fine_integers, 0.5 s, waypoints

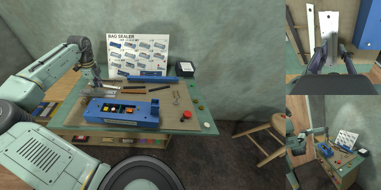R 724 246 80, -1 -1 -100, -99 11 1, 33. Base. Camera 236 -3 520, 69 -2 -73, -4 -100 0
72410,24578,8037,20853,-23338,30,3330,0,0,0

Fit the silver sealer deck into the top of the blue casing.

73942,26382,5874,21017,-23363,7,3330,-23,9,0
